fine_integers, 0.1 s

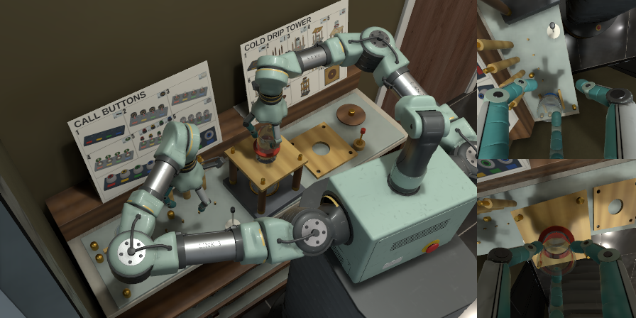R 410 124 274, 0 0 -100, -52 -86 0, 51, tips 0 -33 145, 29 17 146, -29 17 146. L 320 394 247, 0 0 -100, -90 -43 0, 69, tips 0 43 146, 37 -21 146, -37 -22 147. Base. Camera -392 571 1345, 56 -25 -79, -41 -91 0
41009,12379,27446,-30231,8408,-26,5099,0,-3309,14536,2864,1694,14581,-2936,1736,14588,32028,39392,24676,26568,-16716,25,6939,0,4263,14605,3672,-2115,14609,-3722,-2170,14693,0,0,0

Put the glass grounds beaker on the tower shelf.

40970,12405,26968,-30230,8408,120,3637,0,-591,13333,-627,-251,12579,733,-212,12391,32016,39398,24676,26568,-16714,31,6991,0,4198,14605,3630,-2106,14612,-3714,-2165,14700,-11,-5,-1
